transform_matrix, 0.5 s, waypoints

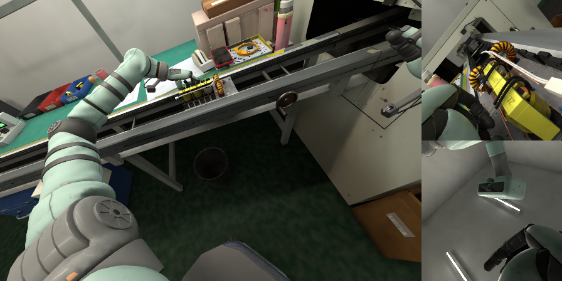R 606 -7 959, 11 88 47, -84 -17 52, 9, tips 13 24 104, 13 55 105, 6 36 62. L 600 461 783, 16 -13 -98, -68 70 -21, 2, tips 15 -27 91, 15 -52 92, 3 -31 53. Camera 289 55 1101, 35 50 -79, 55 -79 -27
right matrix: -0.535 -0.837 0.115 0.606 0.452 -0.169 0.876 -0.007 -0.714 0.520 0.469 0.959; gripper: 0.009; thumb: 0.013 0.024 0.104; index: 0.013 0.055 0.105; middle: 0.006 0.036 0.062
left matrix: -0.715 -0.680 0.163 0.600 -0.699 0.703 -0.134 0.461 -0.023 -0.209 -0.978 0.783; gripper: 0.002; thumb: 0.015 -0.027 0.091; index: 0.015 -0.052 0.092; middle: 0.003 -0.031 0.053

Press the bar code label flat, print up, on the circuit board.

right matrix: -0.535 -0.837 0.115 0.606 0.452 -0.169 0.876 -0.006 -0.714 0.521 0.469 0.959; thumb: 0.013 0.025 0.104; index: 0.013 0.056 0.105
left matrix: -0.711 -0.680 0.177 0.602 -0.701 0.703 -0.118 0.459 -0.044 -0.208 -0.977 0.782; gripper: 0.003; index: 0.014 -0.052 0.092
